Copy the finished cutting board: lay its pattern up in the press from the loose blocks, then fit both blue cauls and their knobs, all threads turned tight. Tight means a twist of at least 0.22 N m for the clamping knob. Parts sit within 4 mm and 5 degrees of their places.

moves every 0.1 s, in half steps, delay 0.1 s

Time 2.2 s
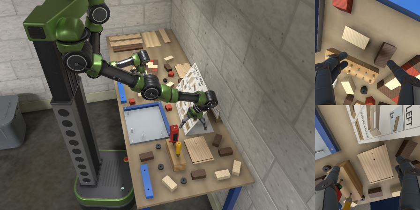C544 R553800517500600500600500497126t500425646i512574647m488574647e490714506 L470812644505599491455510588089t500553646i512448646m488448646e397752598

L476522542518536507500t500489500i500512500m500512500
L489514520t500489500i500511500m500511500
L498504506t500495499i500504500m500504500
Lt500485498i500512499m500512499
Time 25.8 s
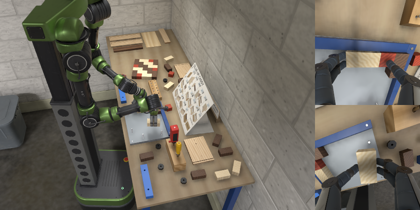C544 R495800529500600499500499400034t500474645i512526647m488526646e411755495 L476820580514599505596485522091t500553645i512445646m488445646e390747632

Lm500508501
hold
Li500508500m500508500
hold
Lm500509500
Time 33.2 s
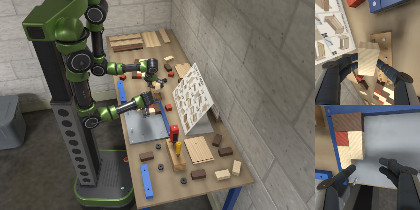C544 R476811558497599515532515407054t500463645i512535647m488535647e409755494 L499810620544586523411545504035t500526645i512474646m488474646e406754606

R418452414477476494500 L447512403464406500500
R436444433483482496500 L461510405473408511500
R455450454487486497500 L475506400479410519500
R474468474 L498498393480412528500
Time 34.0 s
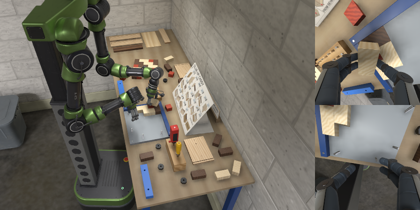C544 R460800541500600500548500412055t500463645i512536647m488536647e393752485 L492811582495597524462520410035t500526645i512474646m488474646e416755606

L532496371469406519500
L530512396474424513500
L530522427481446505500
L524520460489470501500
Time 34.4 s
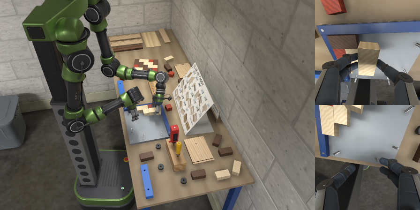C544 R460800541500600500548500412055t500463645i512536647m488536647e393752485 L497810560476597500513504401035t500526645i512474646m488474646e425754604

R499500502 L514512483
hold
hold
hold
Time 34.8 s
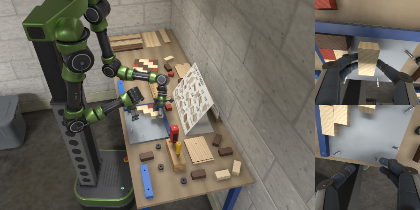C544 R461800541500600500548500412055t500463645i512536647m488536647e393752485 L499813557476597495522500402035t500526645i512474646m488474646e426754603

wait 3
R497500500
hold
hold
R497498500 L499520502
L499540502501500498500
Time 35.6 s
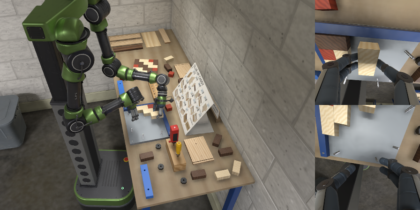C544 R460800541500600500548500412055t500463645i512536647m488536647e393752485 L499813557476597495522500402035t500526645i512474646m488474646e426754603

L500552503
L500546503
L499532502
L499520502500500500500t500492498i500508498m500507498
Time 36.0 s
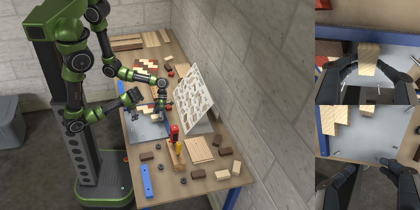C544 R460800541500600500548500412055t500463645i512536647m488536647e393752485 L499821557477597495522501402035t500526645i512474646m488474646e427754603

L498508499t500497499i500503499m500503499
Lt500501500i500499500m500499500
Lt500502500i500498500m500498500
Lt500503500i500497500m500497500
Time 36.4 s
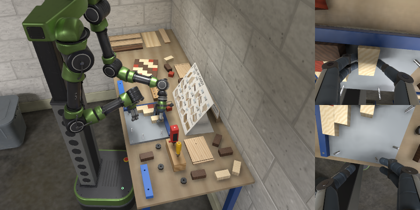C544 R460800541500600500548500412055t500463645i512536647m488536647e393752485 L500823557476597495522501402037t500527645i512473646m488473646e428754603

Lt500503500i500497500m500497500
hold
Lt500502500
L497496500504500501500t500503500i500498500m500497500
L497484497531500507500i500498500
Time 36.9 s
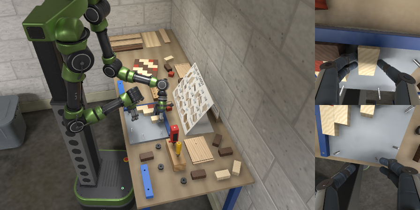C544 R460800541500600500548500412055t500463645i512536647m488536647e393752485 L500823557476597495522501402044t500531645i512470646m488470646e428754603

L495472496557498512500
L494474511551498510500
L493486531529498505500
L493496543
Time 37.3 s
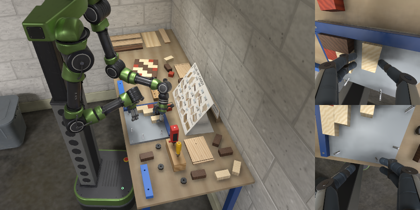C544 R460800541500600500548500412055t500463645i512536647m488536647e393752485 L499820558471593520522527406048t500533645i512468646m488468646e433753599

L495498545
L496498537
L496498527
L496500515
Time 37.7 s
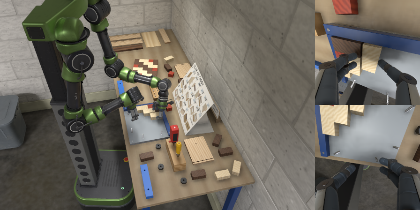C544 R460800541500600500548500412055t500463645i512536647m488536647e393752485 L498819566471593522522529407048t500533645i512468646m488468646e431753600

hold
hold
hold
hold
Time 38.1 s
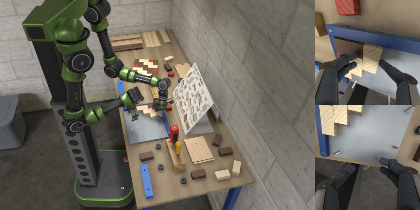C544 R460800541500600500548500412055t500463645i512536647m488536647e393752485 L498819567471593522522529407050t500534645i512468646m488468646e430753601

hold
hold
R502502504 L501494483
R508506509 L502488468t500498500
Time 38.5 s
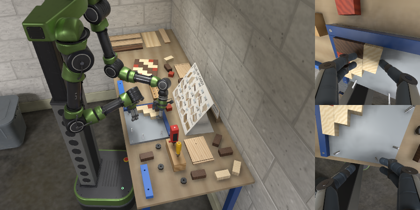C544 R460800541500600500548500412055t500463645i512536647m488536647e393752485 L498819567471593522522529407050t500535645i512468646m488468646e430753601

R514512514501502498500 L504468470
R521514519503502497500 L502450494498496499500t500500501
R528518525503502497500 L507454542495482493500
R536522532502502494500 L511472591492468488500t500501500
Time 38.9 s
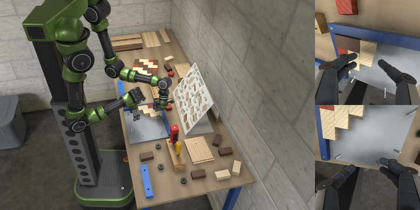C544 R463802544501600501547500412055t500463645i512536647m488536647e395752486 L499813563471593521523529407048t500533646i512468646m488468646e432753600

R547526540502504494500 L514488627491456482500
R556530548503506493500 L515494641491452480500t500503499i500496500m500496500
R567528557503506493500 L517498645492450478500t500503500
R574526562505506491500 L518496643495450478500
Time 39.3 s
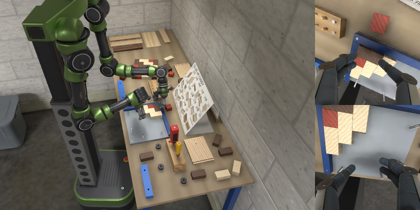C544 R473807551504600502545500410055t500463645i512536647m488536647e402754490 L502811584477597508550519415052t500535645i512467646m488466646e422754605

R581520565505506491500 L518486640499450476500
R586514569506508489500 L518474637499452476500t500501500
R590508573506508489500 L514462629500456477500
R592504577506508489500 L513454618502460478500
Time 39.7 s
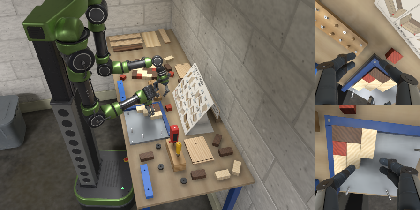C544 R488811563510599504541500409055t500463645i512536647m488536647e415755497 L506808609490599499575507434056t500537646i512465646m488464646e414755606

R595500579504508488500 L510454596504468483500
R598498579506508487500 L509460572504476488500
R600498580506508487500 L504474539502486494500
R595502576507508488500 L502486517
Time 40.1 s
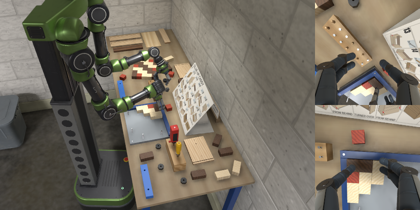C544 R506812578517598506536500407055t500463645i512536647m488536647e430752507 L509801626500600499587500450056t500537646i512464646m488464646e413755605

R575514560505506491500
R548526539503504493500
R523524519
hold
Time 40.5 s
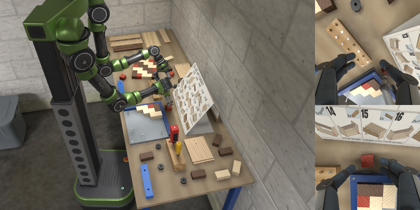C544 R519815588522597508533500405055t500463645i512536647m488536647e442748517 L509800627500600499587500451056t500537646i512464646m488464646e413755605

hold
hold
hold
hold
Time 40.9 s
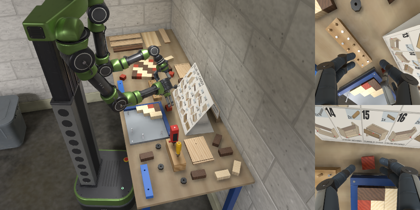C544 R520816589523597508533500405055t500463645i512536647m488536647e443747518 L509800627500600500587500451056t500537646i512464646m488464646e413755605

hold
hold
hold
L497498497
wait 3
R495526496t500502500i500498500m500498500
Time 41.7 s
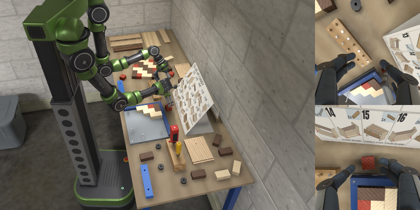C544 R520816589523597508533500405055t500463645i512536647m488536647e443747518 L509800627500600500587500451056t500537646i512464646m488464646e413755605

R492550494500498500500t500510499i500492499m500492499
R492562494t500505500i500495500m500495500
R497552495t500504500i500495500m500495500
R497534497t500504501i500496501m500496501
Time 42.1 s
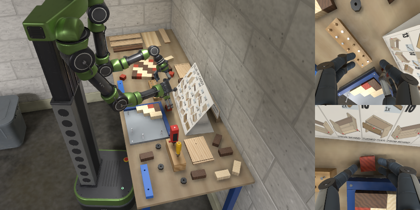C544 R519823588522597508533500406044t500469645i512531646m488531646e444747518 L509800627500600500587500451056t500537646i512464646m488464646e413755605

R498518499i500496500m500495500
Rt500504500i500496500
Rt500506499i500495499m500495499
R497496497t500512496i500490497m500490497
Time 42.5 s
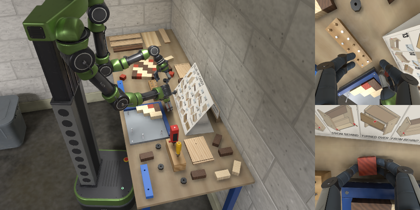C544 R519828588522597508533500406037t500472646i512527647m488527647e445746519 L509800627500600500587500451056t500537646i512464646m488464646e413755605

R497492497t500517494i500487496m500487496
R497468497t500515495i500488497m500488497
R495440493
R474414474500506500500t500513496
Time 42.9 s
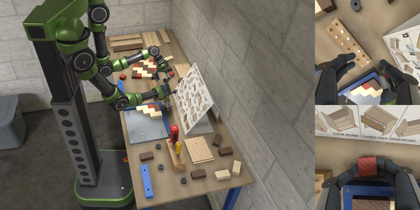C544 R519824588522597508533500406034t500475645i512526646m488526646e445746519 L509800627500600500587500451056t500537646i512464646m488464646e413755605

R447408447500512500500
R417426418498518499500
R398452400498520499500
R387478389500522500500
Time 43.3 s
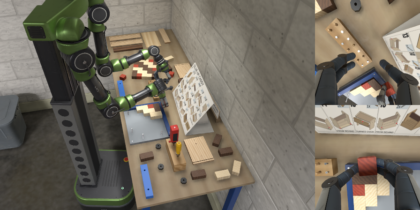C544 R509810578524597506526500404034t500474645i512526646m488526646e433752510 L509800627500600499587500451056t500537646i512464646m488464646e413755605

R385490387500524500500t500512496
R385498387500524500500
R387500389499524502500
R387502391499524502500
